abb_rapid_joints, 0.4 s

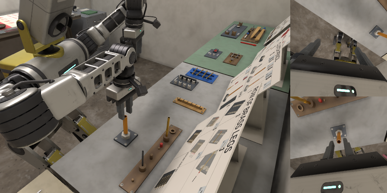R joints 116 30 -95 112 -66 89 -81, 357 -74 126, 0 0 -100, -32 -95 0, 30. L joints 133 50 -93 118 129 -102 72, 305 177 219, 0 0 -100, 0 -100 0, 110. Torso joints 260. Base. Camera 553 -541 562, -21 78 -59, 96 28 2
T_ROB_R: MoveAbsJ [116.4,30.3,-95.4,112.1,-66.2,89.2,-80.8], vmax, fine, tool0;
T_ROB_R: g_MoveTo 29.7;
T_ROB_L: MoveAbsJ [132.5,49.9,-93.1,118.0,128.5,-102.5,71.7], vmax, fine, tool0;
T_ROB_L: g_MoveTo 110.0;
Set_torso [260.3];
Set_base [0.0,0.0,0.0];

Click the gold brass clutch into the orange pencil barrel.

T_ROB_R: MoveAbsJ [116.1,25.7,-96.2,99.4,-66.3,91.5,-88.7], vmax, fine, tool0;
T_ROB_L: MoveAbsJ [132.6,49.9,-93.0,117.8,128.7,-102.6,71.7], vmax, fine, tool0;
Set_torso [259.0];
Set_base [-0.1,0.0,0.0];
